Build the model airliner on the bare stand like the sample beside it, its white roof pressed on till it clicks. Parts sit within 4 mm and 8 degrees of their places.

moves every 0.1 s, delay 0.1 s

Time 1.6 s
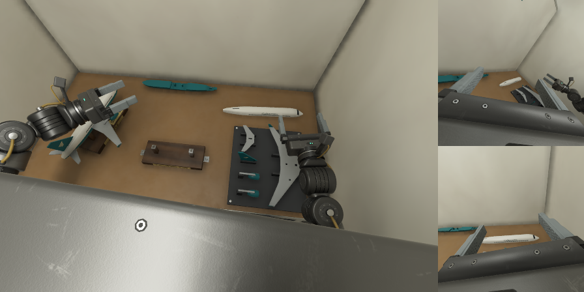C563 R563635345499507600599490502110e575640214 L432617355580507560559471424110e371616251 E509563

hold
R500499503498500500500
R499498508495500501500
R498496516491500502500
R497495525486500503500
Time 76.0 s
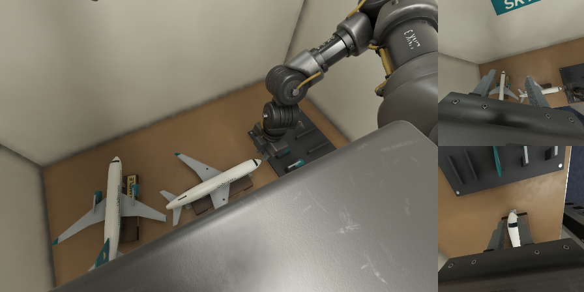C561 R538660330492600495547500412026e590554353 L447534328474587543596526506062e424466253 E474561

R548513525492500515500e567507452
R544513523493500514500
R534511518495500511500
R522507513497500508500
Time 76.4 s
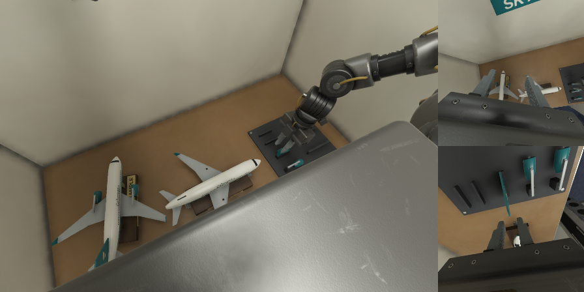C561 R557665340471594484547499412026e619557334 L447534328474587543596526506062e423466253 E474561

R510503507
R503501502
hold
hold
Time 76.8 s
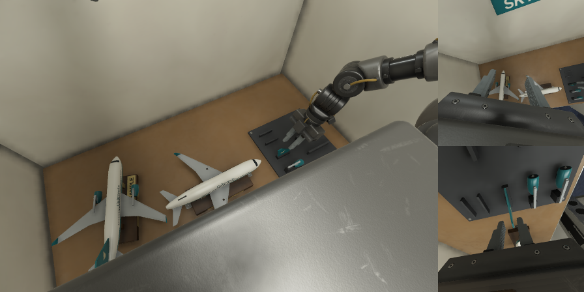C561 R564667344464592482547500412026e623558330 L447534328474587542596526506062e423466253 E474561

hold
R500506500
R500512500499500500500
R499518500
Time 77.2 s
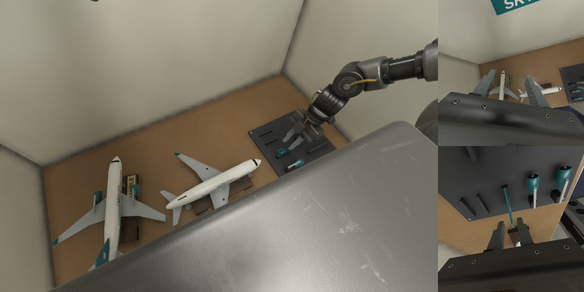C561 R564668344465592482547500412026e622558331 L447534328474587542596526506062e424466253 E474561

R499522500
R500524500
R500523499
R500518499
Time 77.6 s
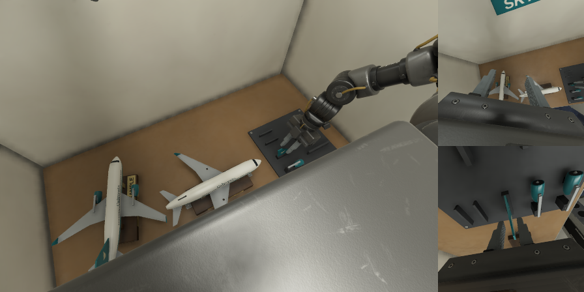C561 R563676344465591481547499412026e618563334 L447534328474587542596526506062e424466253 E474561

R500513500
R500507500
R500502500
hold
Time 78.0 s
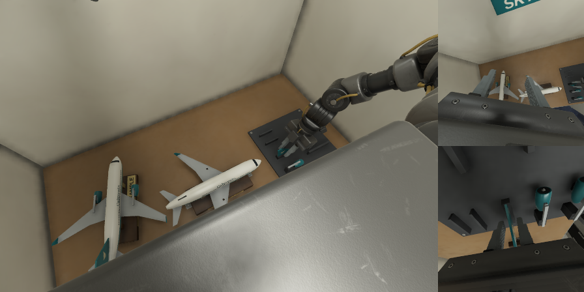C561 R563683344464591481547500412026e616567335 L447534328474587542596526506062e424466253 E474561

R500499500500500500474
hold
hold
hold
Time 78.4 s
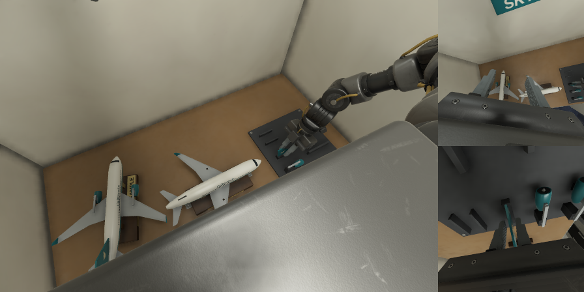C561 R563683344464591481547500412013e616566335 L447534328474587542596526506062e424466253 E474561

hold
hold
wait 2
R500492499
R499484499
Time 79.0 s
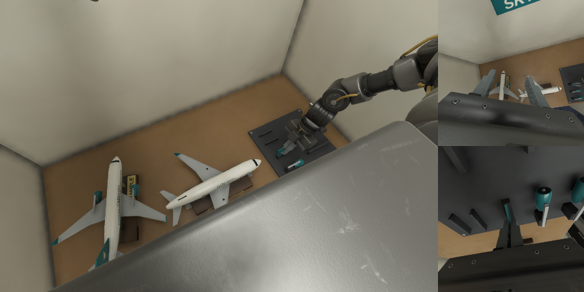C561 R563683344464591481547500412003e616566335 L447534328474587542596526506062e424466253 E474561

R497475498
R492469495
R479466489e506483498
R467467483
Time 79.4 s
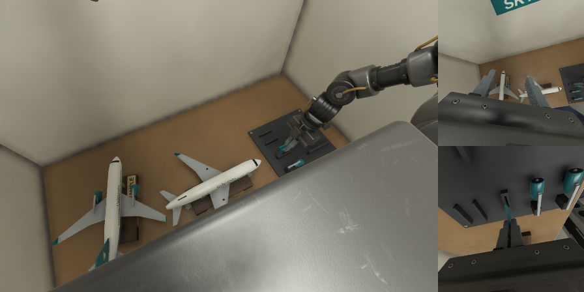C561 R563675343464592481547500412003e620561333 L447534328474587542596526506062e424466253 E474561

R459468479
R457470477
R455472476
R456475475
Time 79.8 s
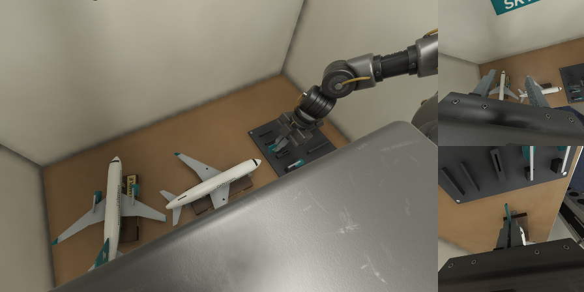C561 R547660335465592481547500412003e618557335 L447533328474587542596526506062e424466253 E474561

R454477475e470498523
R453479474e461496527
R453482474
R451485474
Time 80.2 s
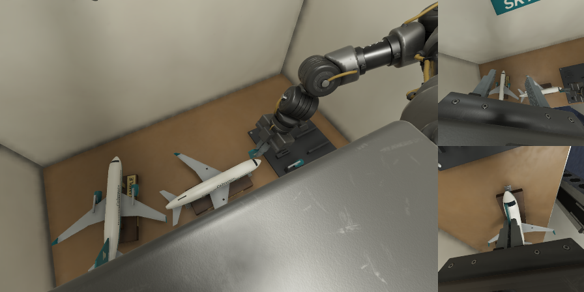C561 R528650324465592481547500412003e606556344 L447533328473587542596526506062e423466253 E474561

R450488473
R450491473
R450495473e430503520
R450498472e426504514
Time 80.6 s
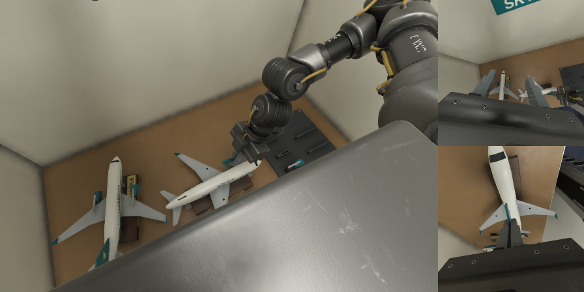C561 R510645315465592481547500412003e582557355 L447534328474587542596526506062e424466253 E474561

R450501473e426506507
R449504472e427508502
R451508473e432512495
R452512473e437515491
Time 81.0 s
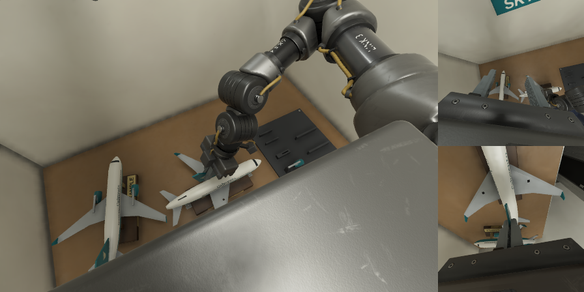C561 R487645302465592481547499412003e551560358 L447534328474587542596526506062e424466253 E474561

R455515476e444516486
R461517478e453516485
R476517486
R491517495
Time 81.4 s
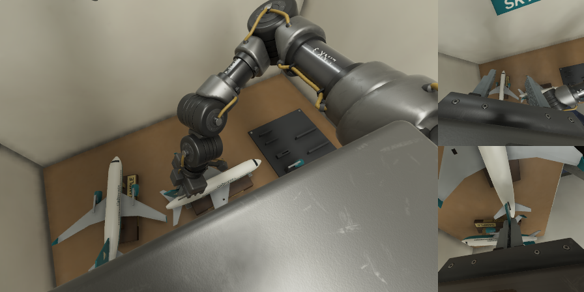C561 R468652292465592481547499412003e527566353 L447534328474587542596526506062e424466253 E474561

R499510500
hold
hold
hold
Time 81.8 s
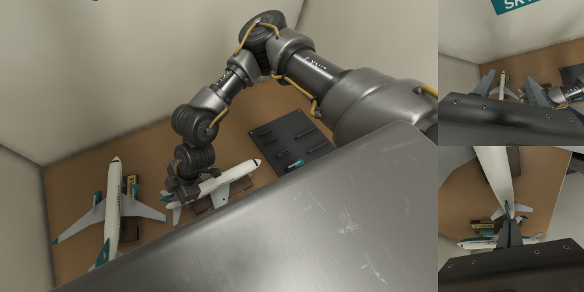C561 R466656290464591481547500412003e525570351 L447534328474587542596526506062e424466253 E474561

hold
R500501500499500500500
R502502501
R502503501
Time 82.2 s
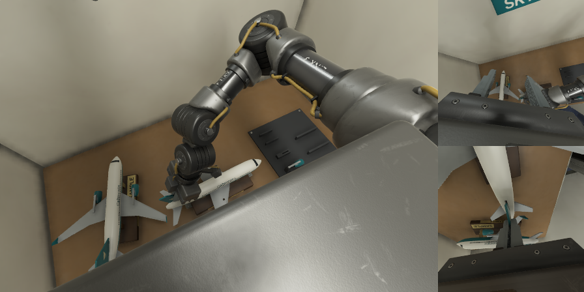C561 R466656290464591481547500412003e526570351 L447534328474587542596526506062e424466253 E474561

R501504501
R500505500
R500506500
R500507500
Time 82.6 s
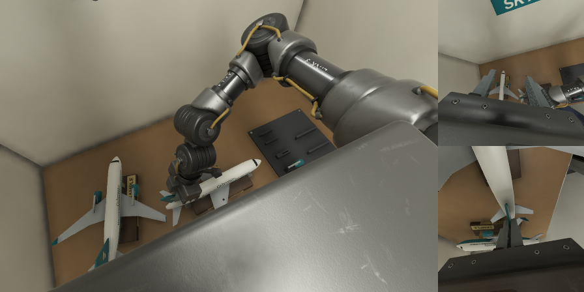C561 R466657290464591480547499412003e527572351 L447534328474587542596526506062e423466253 E474561

R500507500
R500506500
R500504500
R500502500
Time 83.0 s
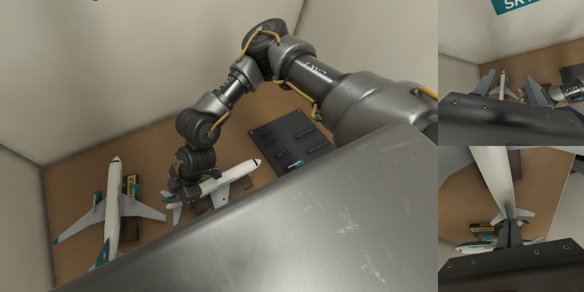C561 R466660290464591480547499412003e527574351 L447534328474587542596526506062e424466253 E474561

hold
hold
R500501500500500500515
hold
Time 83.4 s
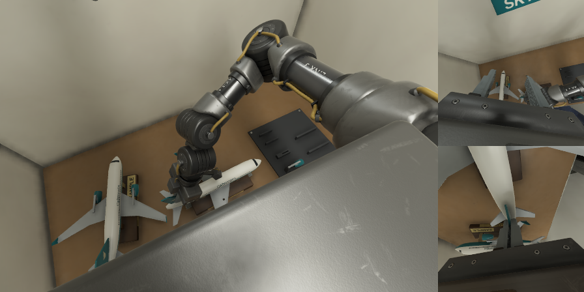C561 R466661291464591480547499412003e527575351 L447534328474587542596526506062e424466253 E474561

hold
hold
hold
hold
R500491499
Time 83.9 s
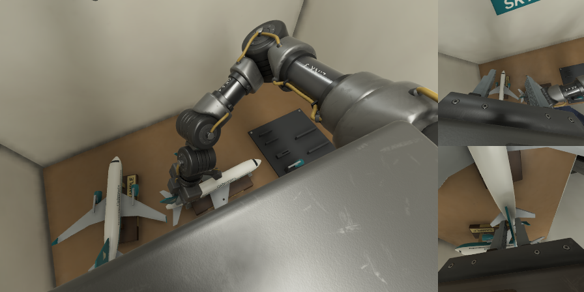C561 R466661290464591480547499412018e528575350 L447534328474587542596526506062e424466253 E474561

R500481500
R501471501
R506466503501500499500
R520473512502500496500
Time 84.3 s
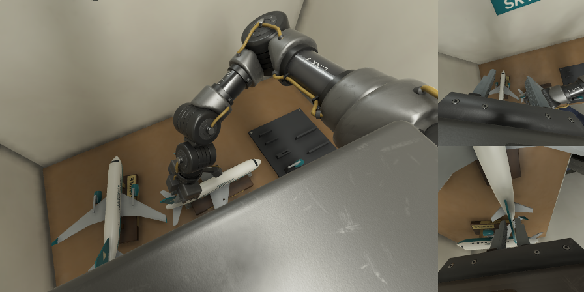C561 R467654291464591480547499412018e527569352 L447534328474587542596526506062e424466253 E474561

R536485522504500493526e516469510
R547497528505500491500e525476511
R552503530505499490500e529482509
R553507529505499490500
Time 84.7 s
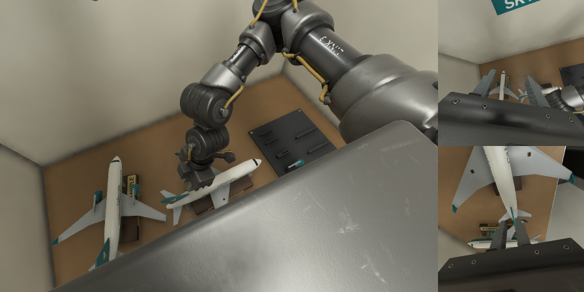C561 R479647298472595485547500412026e533557356 L447533328474587543596526506062e424466253 E474561

R554509528505500490500
R554510526505500490500
R554511524506500490500
R553513523506500490500e528498502
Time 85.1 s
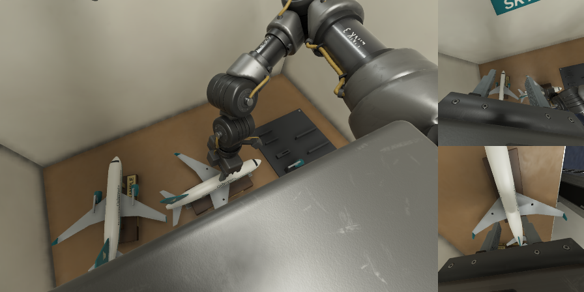C561 R501650310485599491547499412044e547554358 L447534328474587542596526506062e424466253 E474561

R554514522505500490500e533505499
R555515521505500490500e539513497
R555515519505500490500
R554516518505500491500e539514493
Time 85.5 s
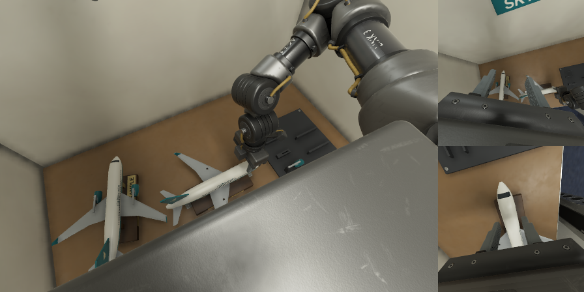C561 R521655318497600498547499412044e562557358 L447534328474587543596526506062e424466253 E474561

R555517517505500491500e542516490
R554519515505500491500e539517488
R554519515505500491500e534511488
R555520514505500491500
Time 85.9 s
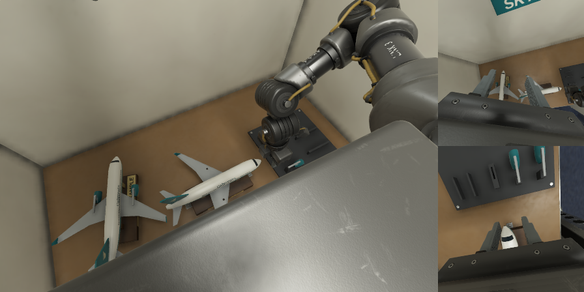C561 R546663327512599506547500412044e579563355 L447534328474587543596526506062e424466253 E474561

R553520513505500491500e536514484
R553521511505500491500e537517481
R550520510505500492500e536516479
R538515507504500494500e529512482
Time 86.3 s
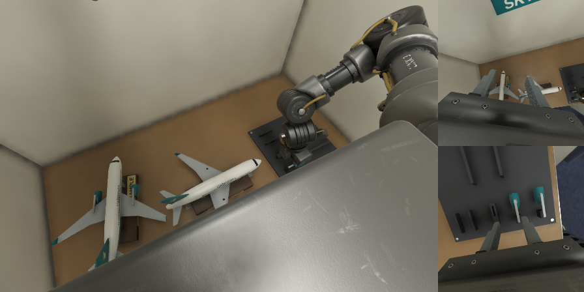C561 R569672332524596512547499412044e595568348 L447533328474587542596526506062e424466253 E474561

R525510504503500496500
R512505502
hold
hold
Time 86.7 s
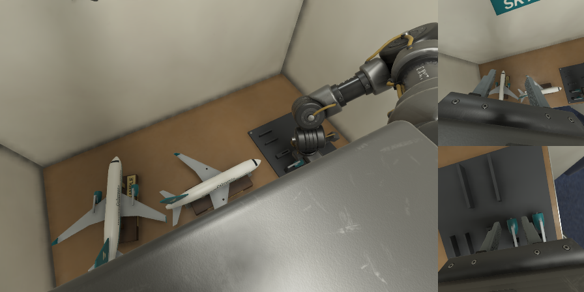C561 R580677334530594516547500412044e603572343 L447534328474587542596526506062e423466253 E474561

hold
hold
R500505500
R499512500499500500500
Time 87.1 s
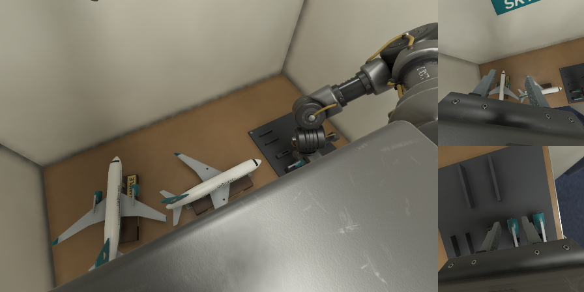C561 R581677334530594516547500412044e603572343 L447534328474587542596526506062e424466253 E474561

R499518500
R499521500
R500518500
R500513500
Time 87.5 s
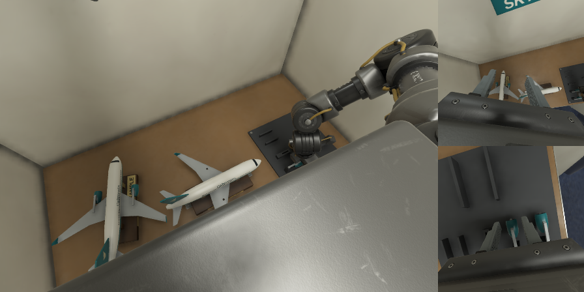C561 R581683334531594515547499412044e602575342 L447534328474587542596526506062e424466253 E474561

hold
R499502499
hold
R500500500500500500474
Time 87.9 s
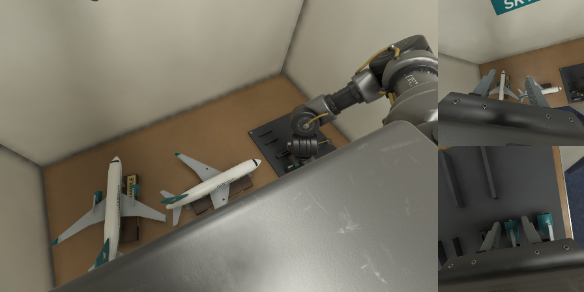C561 R581687335530594516547499412044e601578342 L447534328474587542596526506062e423466253 E474561

hold
hold
hold
hold
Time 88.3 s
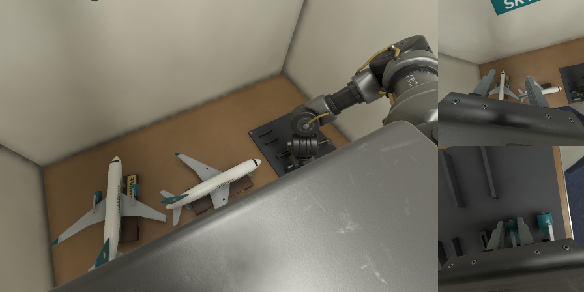C561 R581687335530594516547499412024e601578342 L447534328474587542596526506062e424466253 E474561

hold
R500500499500500500493
R500500499500500500504
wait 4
R499492500
R499483500
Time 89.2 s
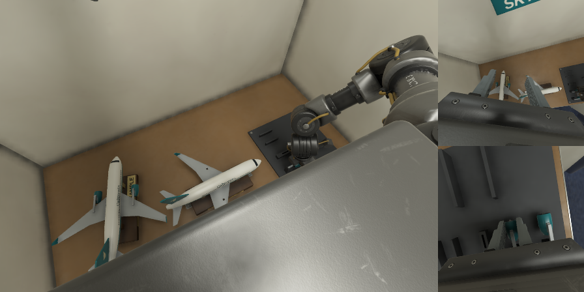C561 R581687334530594516547499412023e601578342 L447534328474587542596526506062e424466253 E474561

R498475500
R494470499
R481468498
R467468497e458487525
